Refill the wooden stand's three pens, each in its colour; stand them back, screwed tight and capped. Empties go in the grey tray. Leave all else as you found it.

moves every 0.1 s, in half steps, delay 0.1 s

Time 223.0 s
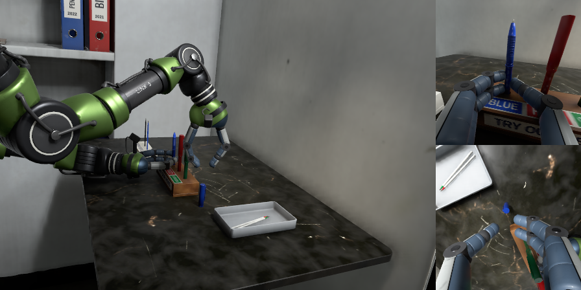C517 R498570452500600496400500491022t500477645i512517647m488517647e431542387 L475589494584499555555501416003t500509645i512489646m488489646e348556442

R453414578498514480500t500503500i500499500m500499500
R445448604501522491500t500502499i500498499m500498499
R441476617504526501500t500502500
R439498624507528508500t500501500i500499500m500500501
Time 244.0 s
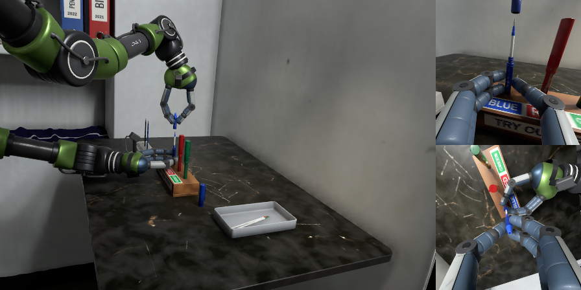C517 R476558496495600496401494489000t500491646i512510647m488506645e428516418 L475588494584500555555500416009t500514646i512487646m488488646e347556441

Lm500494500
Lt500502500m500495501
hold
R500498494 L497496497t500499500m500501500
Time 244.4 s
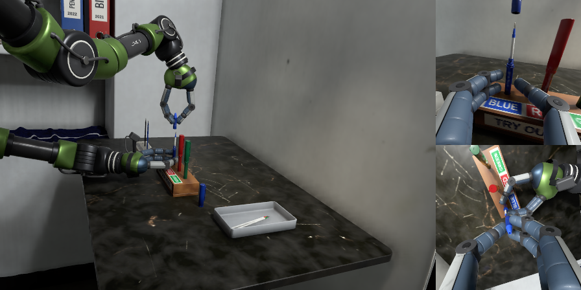C517 R476558496495600496401494489000t500491646i512510647m488506645e428516418 L475588494584500555555500416018t500518645i512484646m488482646e347556441

R510494472 L481482487502500499500t500497499i500502499
R522490445 L462464474506498498500t500496499i500503499m500503499
R536482409502500499500 L449442466510498497500m500503499
R545476383 L451426465511498496500t500501501i500499501m500502501
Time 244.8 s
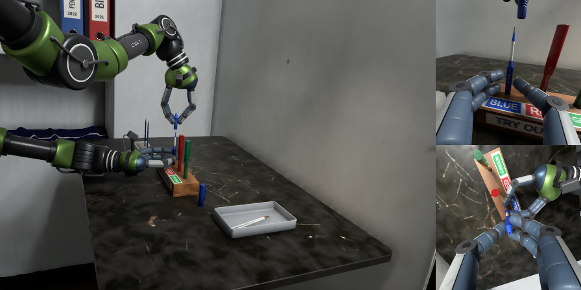C517 R477558493495600496401494489000t500491646i512510647m488506645e429519416 L473586493584499555555500416015t500516645i512485646m488482646e344556440

R552474366501500497500 L480432483506500498500m500501501
R557474360501500497500 L514446506496502501500t500502501
R558476360 L541468525492502502500
R558474360501500497500 L550482530490502503500
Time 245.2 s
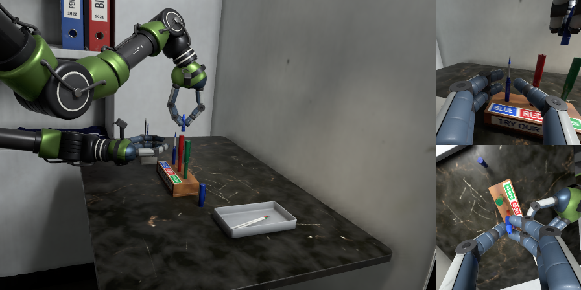C517 R484554475496600498401496489000t500491646i512510647m488506645e431530404 L468576489583497555555503417015t500516646i512484647m488484647e337553437

R558474358 L539492523494502502500
R557472356501500497500
R555472357501500497500
R555472357
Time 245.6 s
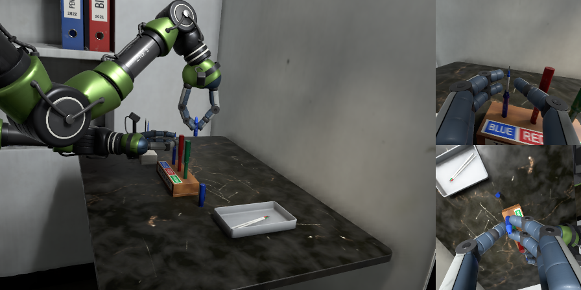C517 R493551453497600499401497489000t500491646i512510647m488506645e433538392 L475574494584500554554500416015t500517646i512484647m488484647e343555440

R556474359501500497500
R558474358
R558474360501502496500
R555474363
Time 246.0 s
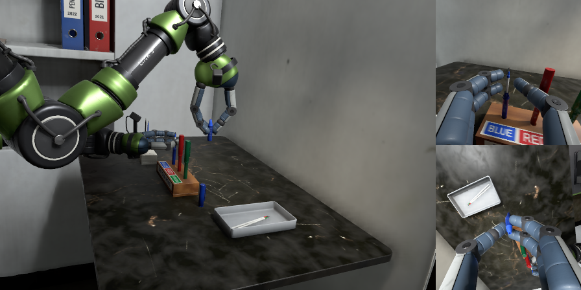C517 R502546431498600500401498489000t500491646i512510647m488506645e436542381 L475574494584500554554500416015t500517646i512484647m488484647e344555440

R546478381
R537482404499500498500
R522488438
hold
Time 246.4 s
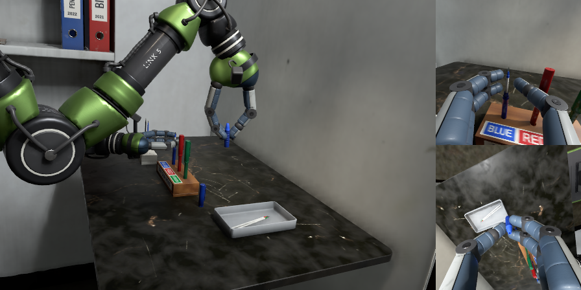C517 R510543412500600500401500490000t500491646i512510647m488506645e439544373 L475574493584500554554500416015t500517646i512484647m488484647e344555440

hold
hold
hold
L498500501
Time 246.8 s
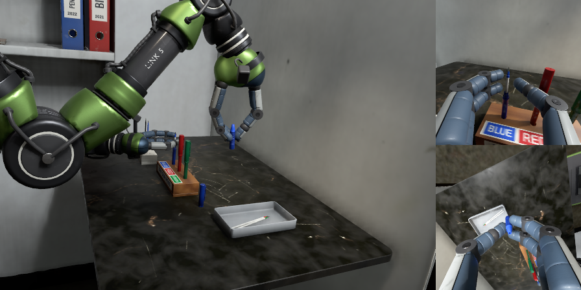C517 R511542408500600500401500489000t500491646i512510647m488506645e440544371 L475574494584500554554500416015t500517646i512484647m488484647e344555440

L498500501497500499500t500495500i500504500m500505500
Li500505500
L498498501t500495500i500505500m500506500
Lt500498499i500502499m500502499
Lt500498499i500501499m500502499
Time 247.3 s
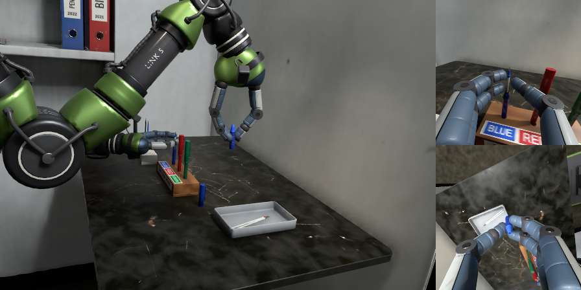C517 R511542408500600500401500489000t500491646i512510647m488506645e439544371 L475574494584500554554499416005t500512646i512489647m488489647e344555440

Lt500499500i500501500m500501500
Lt500497501i500503501m500503501
Lt500496500m500504500
Lt500495500i500505500m500506500
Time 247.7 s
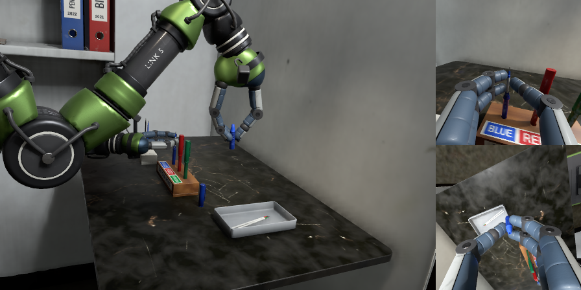C517 R511542408500600500401500489000t500491646i512510647m488506645e440544371 L475574494584500554554499416002t500510646i512490647m488491647e344555440

Lt500498499i500502499m500502499
Lt500498499m500502499
L497492499m500502498
L497486499
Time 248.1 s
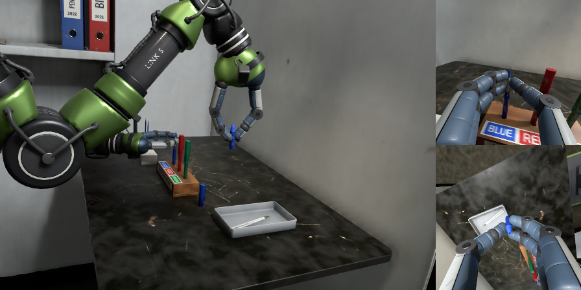C517 R511542408500600500401500489000t500491646i512510647m488506645e440544371 L475574494584500554554499416001t500509646i512491647m488491647e344555440

L498478501
L500476500
L500480500
hold
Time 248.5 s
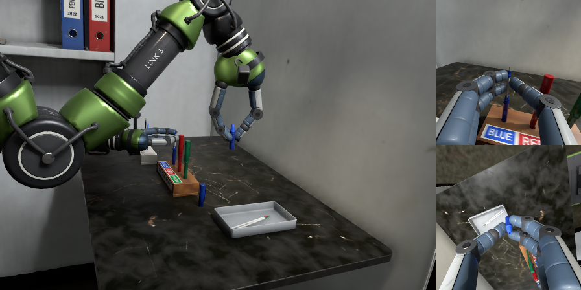C517 R511542408500600500401500489000t500491646i512510647m488506645e440544371 L475571494584500554554499416001t500509646i512491647m488491647e343555439

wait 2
L497498499
hold
L497494499
L499472498
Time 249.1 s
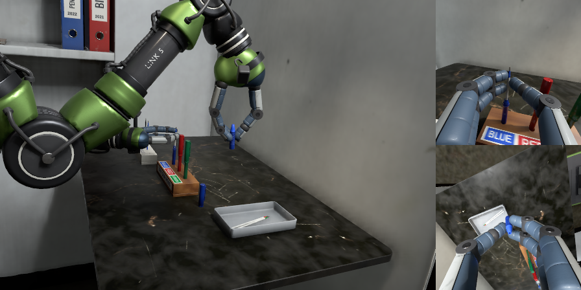C517 R511542408500600500401500489000t500491646i512510647m488506645e440544371 L475571494584500554554499416001t500509646i512491647m488491647e343555439

L499444498
L499414498
L503398497501500502500
Rt500504498 L520408485497504509500
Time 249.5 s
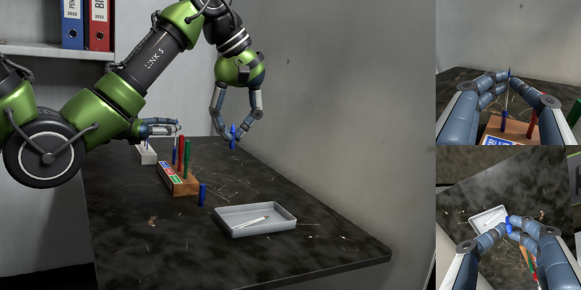C517 R511542408500600500401500489000t500491646i512510647m488506645e440544371 L475562494584500554554499416001t500509646i512491647m488491647e342555439

L543432472491508519500
L573470454486514534500
L596500440481516546500
L610522431479518553500
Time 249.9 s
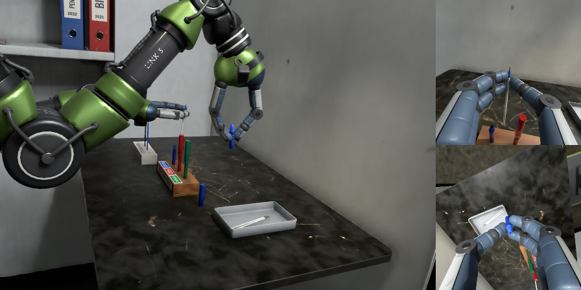C517 R511542408500600500401500489000t500491645i512510647m488506645e440544371 L485553488586515548548502413001t500509646i512491647m488491647e349557444

L614532428478518557500
L612538425476518558500
L609540419476518558500
L604544412470510558500
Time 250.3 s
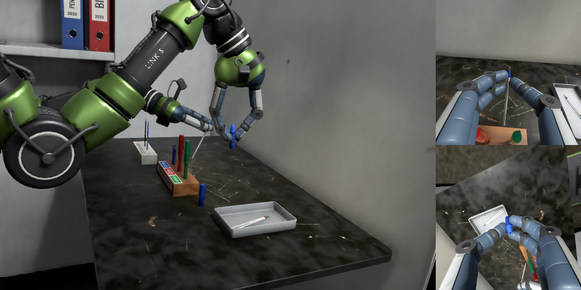C517 R511542408500600500401500489000t500491645i512510647m488506645e440544372 L501559477582542538540505408001t500509646i512491647m488491647e364558450

L599544410466500559500
L594546405460486561500
L589548405459478563500
L586550399457472564500
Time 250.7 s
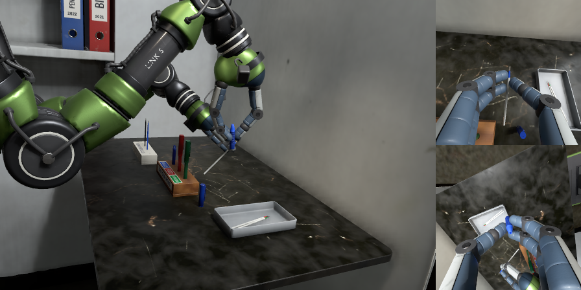C517 R511542408500600500401500489000t500491645i512510647m488506645e439544371 L516567463564571528539501408001t500509646i512491647m488491647e388555453

L584552396455468564500
L581554392455468564500
L578554396457468562500
L566546410462474554500
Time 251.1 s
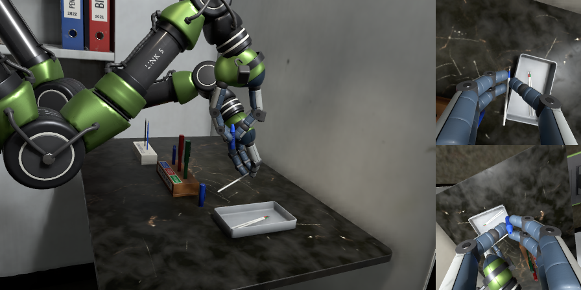C517 R511542408500600500401500489000t500491645i512510647m488506645e439545371 L530578444526595516556498417001t500509646i512491647m488491647e420540450

L550536427471478541500
L530522455481486525500
hold
hold
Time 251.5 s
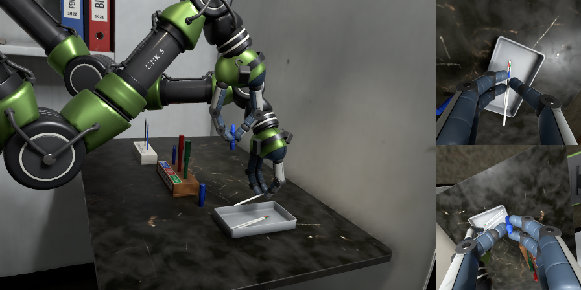C517 R511542407500600500401500489000t500491645i512510647m488506645e439545371 L536583435507600505564500423001t500509646i512491647m488491647e433528448

hold
R498498501
hold
L498498501500500500500
hold
L497508499
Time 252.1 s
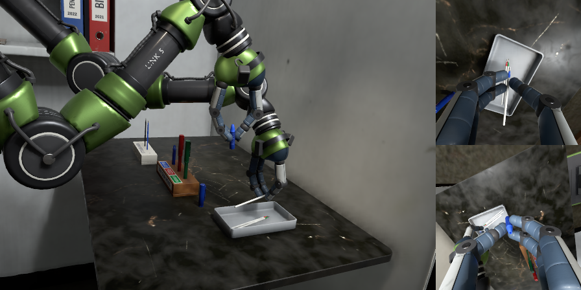C517 R511542408500600500401500489000t500491645i512510647m488506645e439544371 L536583435506600504564499423001t500509646i512491647m488491647e434527448

L497528499
L497548499
L498560501
L498560501
